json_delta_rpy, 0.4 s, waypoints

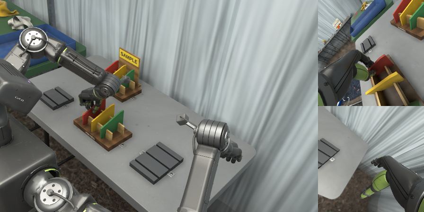R 417 -444 243, 0 -1 -100, 100 -1 0, 96, tips 15 -12 123, 21 106 124, 4 106 125, -13 107 122, -28 104 102. L 464 147 83, -2 7 -100, -4 -100 -7, 0, tips 15 -38 124, 24 -54 126, 7 -54 125, -10 -40 60, -21 -39 55. Base. Camera -253 -702 945, 65 47 -60, 64 -76 11

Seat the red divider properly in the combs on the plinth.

{"right": {"position": {"x": -0.2, "y": 0.0, "z": 0.1}}, "left": {"position": {"x": -2.1, "y": -0.3, "z": -6.3}, "rotation": {"roll": 0.1, "pitch": -0.6, "yaw": 0.0}, "thumb": {"thumb_x": 2.0, "thumb_y": -22.0, "thumb_z": -9.1}, "index": {"index_x": -2.9, "index_y": 12.2, "index_z": -5.6}, "middle": {"middle_x": -1.2, "middle_y": 9.5, "middle_z": -4.9}, "ring": {"ring_x": 0.0, "ring_y": -0.9, "ring_z": -2.9}, "little": {"little_x": 0.0, "little_y": -0.5, "little_z": -2.2}}, "base": {"forward": 0.0, "left": 0.1, "turn_left": 0.0}}
